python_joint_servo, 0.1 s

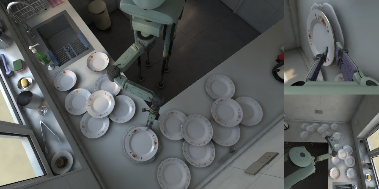R joints 23 94 -92 109 48 -86 1, 807 241 858, 71 -3 -71, -71 3 -71, 23. Torso joints 607. Base. Camera 942 307 2053, -28 -16 -95, -37 93 -5
arm.servo_j([0.403, 1.640, -1.604, 1.899, 0.837, -1.506, 0.011])
arm.gripper.move(0.023)
torso.move(0.607)
base.move(0.000, 0.000, 0.000)

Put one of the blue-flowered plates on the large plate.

arm.servo_j([0.412, 1.656, -1.598, 1.973, 0.850, -1.547, 0.061])
torso.move(0.603)
